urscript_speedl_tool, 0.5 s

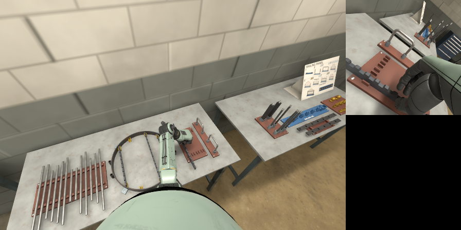R 72 898 541, 0 100 0, 93 0 37, 16, tips 19 38 148, 31 74 150, 8 73 150, -13 48 80. Head -3 49. Camera 957, 0 75 66, 100 0 0

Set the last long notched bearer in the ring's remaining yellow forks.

speedl(in_tool([0.000, 0.000, 0.041, 0.00, 0.00, 0.00]), a=5)
rq_move(255)
set_thumb([0.000, 0.018, 0.002])
set_index([0.000, -0.021, 0.001])
set_middle([0.000, -0.023, 0.000])
set_ring([0.000, 0.000, 0.000])
set_head([0.00, 0.00])
